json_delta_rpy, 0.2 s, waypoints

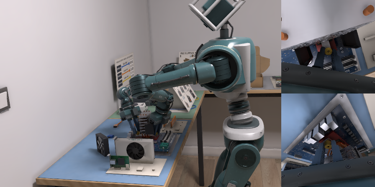R 484 -53 49, -34 20 -92, -51 -86 0, 19. L 380 -47 48, 33 -21 -92, -51 -86 1, 19. Base. Camera -23 1584 638, 27 -94 -22, -96 -26 -8

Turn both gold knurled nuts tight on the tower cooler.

{"right": {"position": {"x": 0.7, "y": -0.3, "z": 0.1}, "rotation": {"roll": 0.0, "pitch": 0.0, "yaw": -5.0}, "grip": 0.26}, "left": {"position": {"x": -0.9, "y": 1.1, "z": 1.1}, "rotation": {"roll": 0.5, "pitch": 0.1, "yaw": -5.0}, "grip": 0.23}, "base": {"forward": 0.1, "left": -0.1, "turn_left": 0.0}}
